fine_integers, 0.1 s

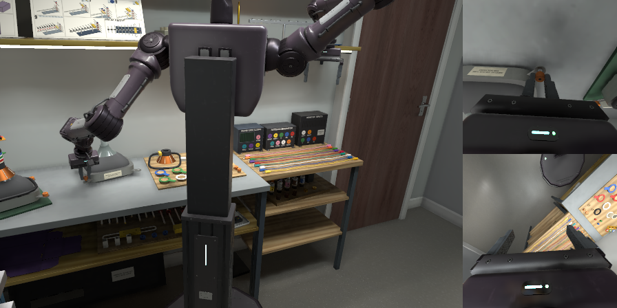R 286 -361 505, 0 0 -100, 19 98 0, 110. L 158 612 58, 25 23 -94, -67 74 0, 18. Base. Camera -996 -175 661, 93 11 -36, 13 -99 3
28568,-36139,50547,3040,31226,12,11000,15801,61195,5830,-10057,26247,1770,1833,0,0,0

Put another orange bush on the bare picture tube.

28585,-36114,50549,3039,31226,11,11000,15859,61323,5079,-10054,26240,1774,0,9,-4,-1
